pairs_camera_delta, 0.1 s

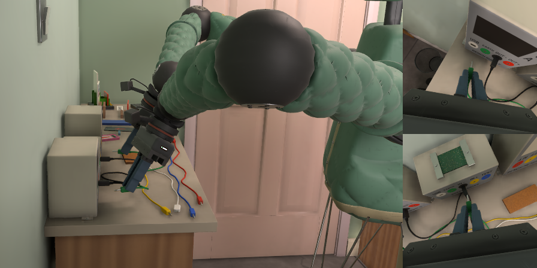R -188 35 1273, -54 81 21, -1 -26 97, 9. L -152 108 1084, -50 87 1, -42 -25 87, 9. Camera 448, 5 -96 -26

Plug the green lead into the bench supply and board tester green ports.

R: position x=-6 y=+11 z=-21 rotation rx=+0.4 ry=-6.7 rz=-1.9 grip=-9 | L: position x=-11 y=-3 z=+2 rotation rx=-0.4 ry=+10.2 rz=+2.7 grip=-9
